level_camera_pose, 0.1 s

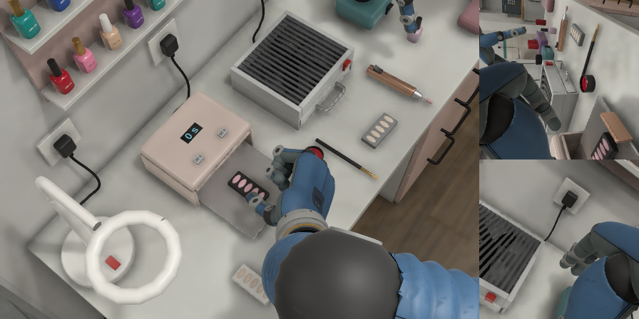R 238 1047 928, 0 100 0, -78 0 63, 154, tips 26 -17 196, 37 167 199, 7 168 200, -22 168 194. L -9 1090 516, -59 64 49, -62 3 -78, 36, tips 27 -32 198, 27 -118 200, 11 -70 117, -18 -65 106. Camera 1978, -6 88 46, 100 6 0
R559762482500600500422500563154t500500500i500500500m500500500r500500500 L498772379441564549438503422036t500500500i500500500m500500500r500500500

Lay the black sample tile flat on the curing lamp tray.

L505765374441564549438503422036t499500500m500500502
